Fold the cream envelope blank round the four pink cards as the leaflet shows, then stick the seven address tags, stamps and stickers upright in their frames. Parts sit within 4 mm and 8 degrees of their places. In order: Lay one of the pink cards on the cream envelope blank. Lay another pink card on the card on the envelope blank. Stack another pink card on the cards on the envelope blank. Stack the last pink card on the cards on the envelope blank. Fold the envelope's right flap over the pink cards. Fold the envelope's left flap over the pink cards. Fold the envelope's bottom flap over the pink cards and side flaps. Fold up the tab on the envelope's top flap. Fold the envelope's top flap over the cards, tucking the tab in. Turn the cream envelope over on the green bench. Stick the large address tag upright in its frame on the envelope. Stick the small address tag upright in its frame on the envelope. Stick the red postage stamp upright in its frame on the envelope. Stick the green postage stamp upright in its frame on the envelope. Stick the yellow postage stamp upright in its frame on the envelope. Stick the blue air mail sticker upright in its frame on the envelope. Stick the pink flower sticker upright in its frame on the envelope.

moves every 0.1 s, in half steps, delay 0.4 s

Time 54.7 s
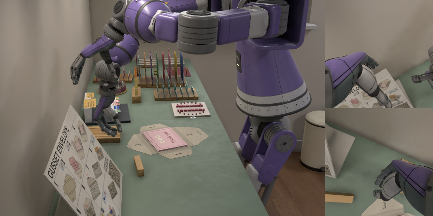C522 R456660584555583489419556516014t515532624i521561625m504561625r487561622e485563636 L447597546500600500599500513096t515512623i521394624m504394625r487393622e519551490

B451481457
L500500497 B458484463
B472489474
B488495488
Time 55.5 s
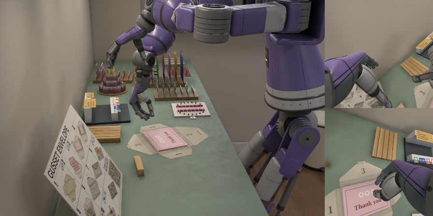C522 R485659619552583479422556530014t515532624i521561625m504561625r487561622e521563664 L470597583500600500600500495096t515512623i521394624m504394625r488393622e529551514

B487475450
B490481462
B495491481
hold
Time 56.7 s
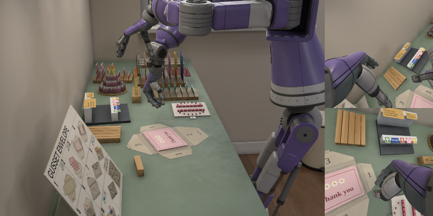C522 R495660650548583471429556543014t515532624i521561625m504561625r487561622e541563689 L474597618500600500598500478096t515512623i521394624m504394625r488393622e522551540

Li497500500m500539491r500528499
R500500500 Li495500500m501557468r501560477
Li495500500m502547454r502559452
Lm502523460r504535447
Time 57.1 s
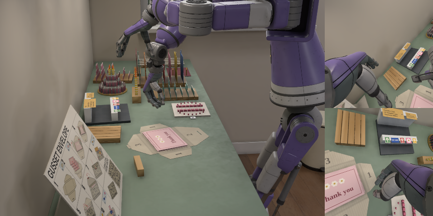C522 R494660650548583471429556543014t515532624i521561625m504561625r487561622e541563689 L474597618500600500598500478096t515512623i521394624m504394625r487393622e522551540

hold
Lm500501492r500501491
Lr500500497
Lm500500499
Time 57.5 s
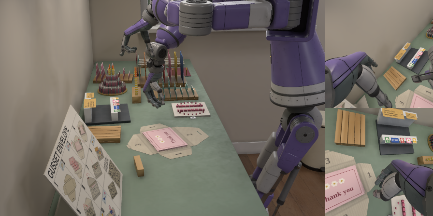C522 R495660650548583471429556543014t515532624i521561625m504561625r487561622e541563690 L474597618500600500598500478073t515512623i516395624m505454588r490458588e522551540

Rt508503500i500508502m500502501 Lr500499498
Rt531516495i502532501m499512504r499509502
Rt547534482i504561489m499554502r498531503
Rt542549466i504566476m500580485r496562492
Rt516554457i503548474m501573473r496569477
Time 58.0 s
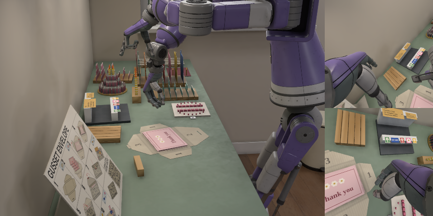C522 R495660650548583471429556543014t515532624i521561625m504561625r487561622e541563690 L474597618500600500598500478072t515512623i515395624m506456574r490460567e522551540

Rt495541466i502524481r498547477
Rt492522480i501510491r499518486
Rt492507495i501501499m500500499r500505496
Rt495497506i501492508m500465521r501488509
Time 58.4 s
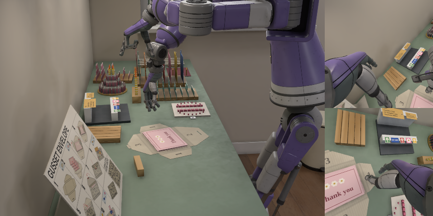C522 R495660650548583471429556543038t562562609i525617618m503611629r485593625e541563690 L474597618500600500598500478072t515512623i515395624m506456574r490460566e522551540

Rt491488514i502481516m500411512r504436517
Rt484482517i502474518m501396469r507401485
Rt477481512i502481512m501428440r506417446
Rt482490505i501489506r504461440
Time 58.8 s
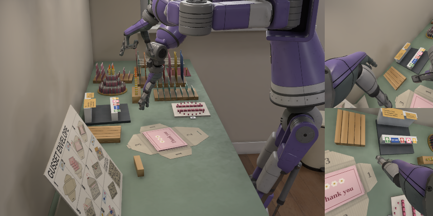C522 R495660650548583471429556543029t560602575i527642599m504651605r483639603e541563690 L474597618500600500598500478072t515512623i515395624m506456574r490460566e522551540

Rt491494501i500493503
Rt498497501m500500494
Rt500497502r500501498
Rt500498501
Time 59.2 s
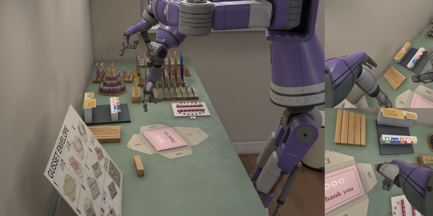C522 R495660650548583471429556543000t542585593i529617618m505541587r489542593e541563690 L474597618500600500598500478072t515512623i515395624m506456574r490460566e522551540

hold
hold
hold
L505508497501496498500
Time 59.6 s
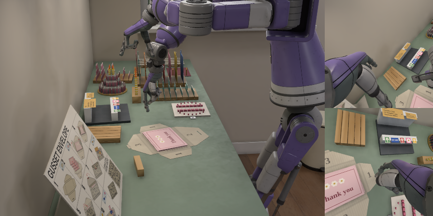C522 R495660650548583471429556543000t533579594i529610621m505540565r490537559e541563690 L474597618500600500598500478072t515512623i515395624m506456574r490460566e522551540

R500502500e502508504 L512518491502490497500
Re503514505 L524536483505478491500
R500504500 L531552476505470487500
R500504500e503512502 L542568469508462483500
R500508500e503516505 L548578464510456480500
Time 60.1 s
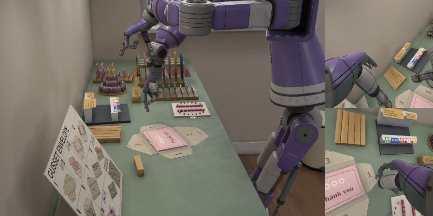C522 R495660650548583471429556543000t533578594i529610621m505540564r490538559e541563690 L474598618500600500598500479072t515512623i515395624m506456574r490460566e522552540

R500506500e503516505 L554584461510450480500
R498506499e503514502 L554584461510450480500
R498504499e504512501 L554582461510450480500
R501508498e504514501 L554584461510452477500
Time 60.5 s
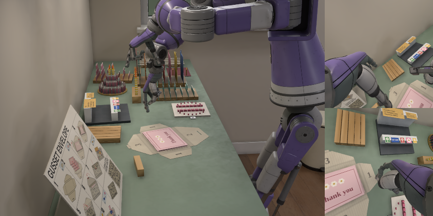C522 R494660650548583471429556543000t533578594i529610621m505540564r490538559e542565690 L480606614507600504600493495072t515512623i515395624m506456574r490460566e523556537

R500506500e503512502 L554584461510452477500
R500506500e503512502 L554584461510452480500
R500506500 L555584459510452480500
R500506500 L555584459510452480500
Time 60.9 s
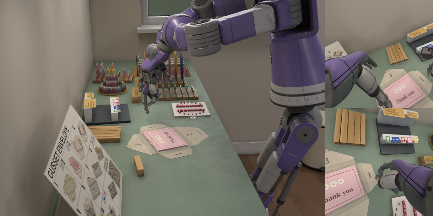C522 R494662650548583471429556543000t533578594i529610621m505540564r490538559e542568691 L493625605518597519592476533072t515512623i515395624m506456574r490460566e527565532

R500506500 L554584461510452480500
R500508500 L555584462510452480500e532526475
R501512498 L550580465509458482500
R501520498 L543578470508464483500
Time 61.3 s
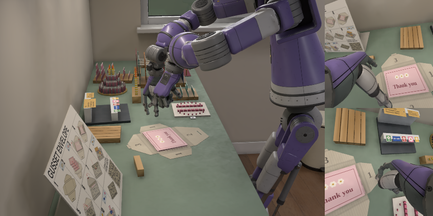C522 R494663650548583471429556543000t533578594i529610621m505540564r490538559e543571691 L504643598523591534570460559072t515512623i515395624m506456574r490460566e533573526

R500528497 L525564481505478491500
R501532496 L506544495
R501522498 L500522503500498500500
hold
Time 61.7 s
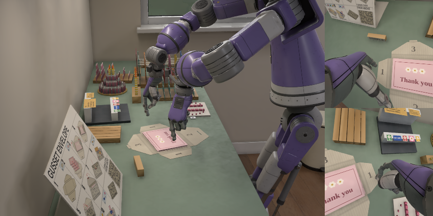C522 R494664650548583471429556543000t533578594i529610621m505540564r490538559e543572691 L514658591522586547544448573072t515512623i515395624m506456574r490460566e540579521

L500502500
R500500500
hold
hold
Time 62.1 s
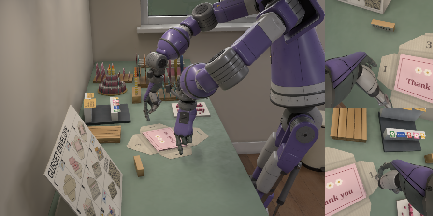C522 R495670649548583470429556543000t533578594i529610621m505540564r490538559e543576688 L519670589521583552531444577072t515512623i515395624m506456574r490460566e542583521

hold
hold
hold
hold
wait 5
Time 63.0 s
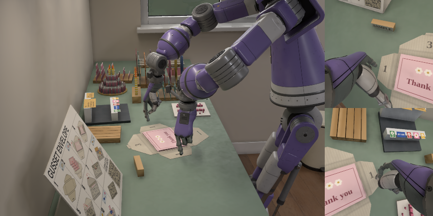C522 R495670650548583471429556543000t533578594i529610621m505540564r490538559e543576688 L519670589520583552531444577072t515512623i515395624m506456574r490460566e542584521

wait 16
R500502500
R500504500 L500504500
R500508500 L500508500
R500512500 L500512500
R501516498 L499514502
R501516498 L500516503
R500512500 L499512502
R499508502 L500508500
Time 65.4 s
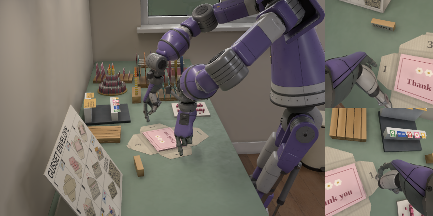C522 R495671650548583471429556543000t533578594i529610621m505540564r490538559e544577688 L519672589520583552531444577072t515512623i515395624m506456574r490460566e542584521

hold
Ri500501500
hold
R501502498501500498500
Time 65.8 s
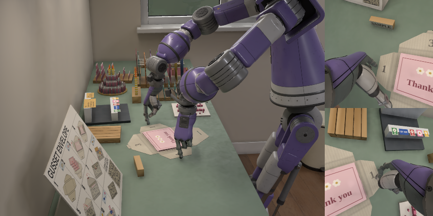C522 R495674649548583470429556543000t533578594i529609621m505540564r490538559e544579686 L518674589520583552531444577072t515512623i515395624m506456574r490460566e542586522

Ri500502499
hold
R502502501
hold
Ri501502499
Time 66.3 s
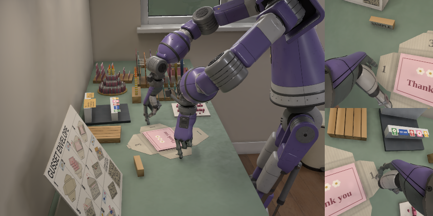C522 R494674649547583471429555543000t533578594i529609622m505540564r490538559e544579686 L519674589520583552531444577072t515512623i515395624m506456574r490460566e542586522

Ri500503499 Li500499499
hold
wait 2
R502502497 L498500506i500501500
R505502494i501503499 L497500510i500503501
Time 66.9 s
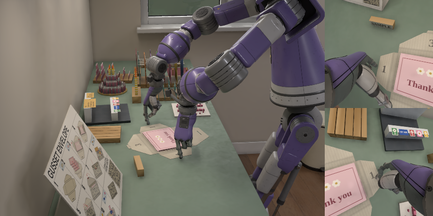C522 R494674649547583471429555543000t533578594i529609621m505540564r490538559e544579686 L519674589520583552531445577072t515512623i515395624m506456574r490460566e542586522

R507502488 L495500513i500505502
R508500486 L493498512i500500501
R507496488 L494494511i500498500
R505488491i501499501 L497486508
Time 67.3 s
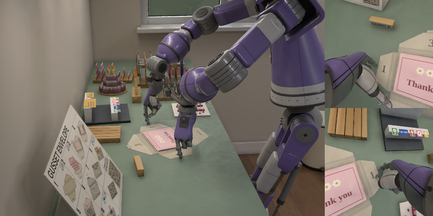C522 R495674649547583471429555543000t533578594i528610621m505540564r490538559e544579686 L518674589520583552531444577072t515512623i515395623m506456574r490460566e542586523

R505478491 L497476508i501500500
R504470488i501495502 L494470511e490484500
R508466483i502493502 L492466517
R509466479e494470505 L491464521i502501501
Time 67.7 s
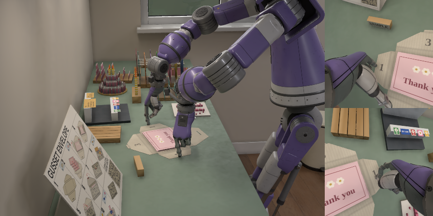C522 R496674647547583471429555544000t533578594i529614620m505540564r490538559e544579686 L517674592520583552530444577073t515512623i515393623m506456574r490460566e541587524

R505464487i502492503 L495462513500502500500
R500468503498496499500 L502466501499508502500i503501501
R497482520500488500500i499498501 L507478501496524505500i501500500
R493498528500480503500i499501500 L509492507493540509500i499500500
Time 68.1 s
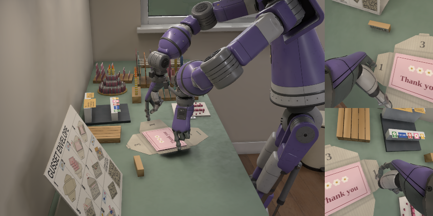C522 R497667645547583471429555544000t533578594i529614620m505540564r490538559e543574688 L516667594520583552530445578073t515512623i514394623m506456574r490460566e539584524

R494512531502474504500i499502499 L512504514492550514500
R495518532503470505500 L510514513492554514500
R495524529502468507500 L509524512495556516500e493504512
R498528526502468507500 L508532509496556518500
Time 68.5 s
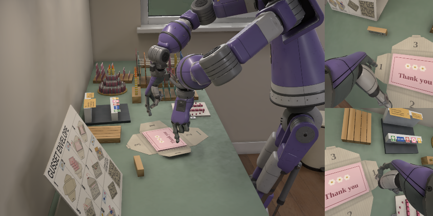C522 R497662646548584474427555540000t533578594i530608622m505540564r490538559e542569690 L517661595524585548540447575072t515512623i516396624m506456574r490460566e538582524

R499530524502466507500 L509536505498554519500
R498530522502462507500 L510538500499550517500
R498526519499462507500 L509538495502542514500
R499524517499460507500e505510504 L507538491503536512500
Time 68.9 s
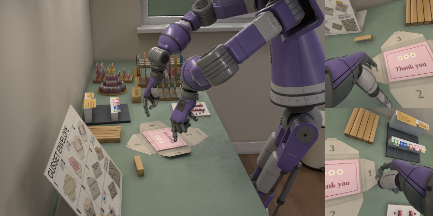C522 R496666653549586486418551524000t533578594i529610621m505540564r490538559e544571692 L519665597530590532572457555072t515512623i515395624m506456574r490460566e537583527

R499520514499460507500 L505534491503524510500
R497518510499462507500 L502528494501512506500
R498514509498470506500 L502522497
R499508507499480504500 L500514500
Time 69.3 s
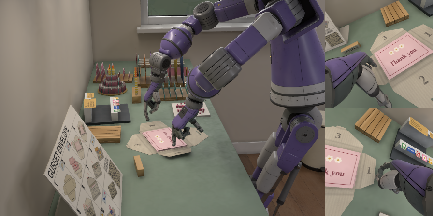C522 R495672658547588500412547500000t533578594i529610621m505540564r490538559e545575694 L521673596529593522590466526072t515512623i515395624m506456574r490460566e538585526

L500508500500500500500i501499500
hold
R498502499500500500500
Li502498499
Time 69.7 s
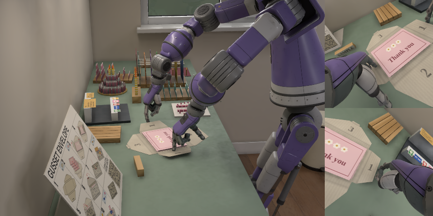C522 R495675660542590510412543478000t533578594i529610621m505540564r490538559e546577695 L521678595527594520594470518072t515512623i514395624m506456574r490460566e540587526

R498500499500498500500 L501508498i502497499
R497498498499492502500 L501510498
R497496498499484504500 L501512498i502496499
R498486496497474508500 Li502495499
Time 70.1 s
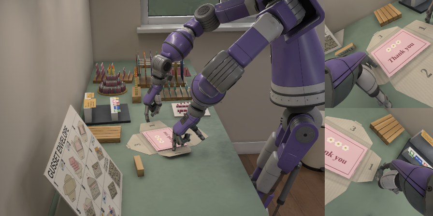C522 R495676660541591511413542476000t533578594i529610621m505540564r490538559e547578695 L521678595525595519594471518072t515512623i514396624m506456574r490460566e540587526

R499474492494466508500
R506470482488474509500 Li503495498
R513480470484488510500e509484530 Li503494498
R516508470485496509500e508500516
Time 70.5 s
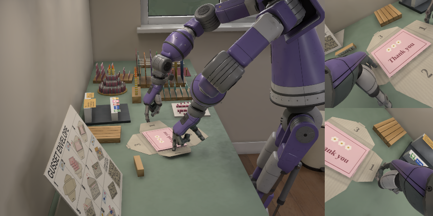C522 R495675660538592514414540469000t533578594i529610621m505540564r490538559e547578695 L521679595524595519594472518071t515512623i515397624m506456574r490460566e541587526

R513532477489498504500 Li503493498
R507544485493500502500 L500512500i503493498
R502538491
R502524491 Li503493498
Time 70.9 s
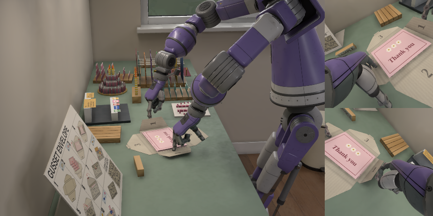C522 R496671656529595511417530453000t533578594i529610621m505540564r490538559e548575701 L521679595524595519594472518071t515512623i515397624m506456574r490460566e541587526

R500512490
R502504491 Li503493497
R502502491
Ri503502500 Li504492498
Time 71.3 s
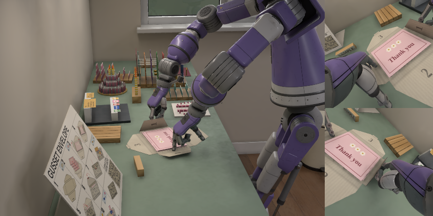C522 R498679653527596507417527452000t533578594i529610621m505540564r490538559e550580700 L521679595524595519594473518072t515512623i515396624m506456574r490460566e541588526

hold
Ri504503499
R501500496i505502499
R501496496i505503499
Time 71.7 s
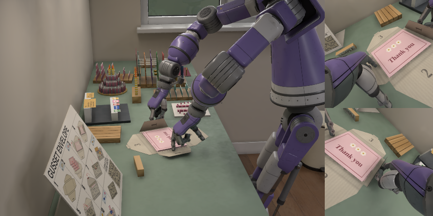C522 R498679652527596507416527452000t533578594i526608622m505540564r490538559e550581699 L521679595524595519594473518072t515512623i515395623m506456574r490460566e541588526

R501494493i506503498
R502492491
R502494491i506503498 Li505493497
R503494490i507503498 Li505494498
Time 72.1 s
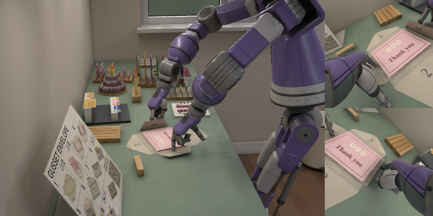C522 R498679652527596507416527452000t533578594i526609622m505540564r490538559e550580699 L521679595524595519594473518072t515512623i515395623m506456574r490460566e541588526

R503496487 Li505495499
R505496484 Li505498500
R504498488i504501500 Li505499500
R501500493i502501500 Li504500500
